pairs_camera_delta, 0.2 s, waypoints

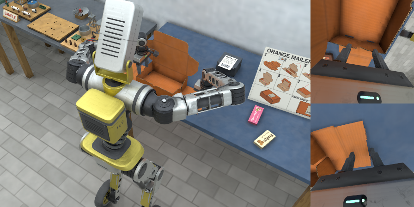R 256 -15 1673, -6 62 78, 83 47 -31, 45. L -72 -204 1779, 1 66 75, -55 64 -54, 63. Base. Camera 1285, -1 -66 -75

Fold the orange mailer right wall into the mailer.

R: position x=-1 y=+9 z=+13 rotation rx=+0.1 ry=+0.0 rz=+0.0 | L: position x=+1 y=+6 z=+8 rotation rx=-0.2 ry=-0.1 rz=+0.0 grip=+1
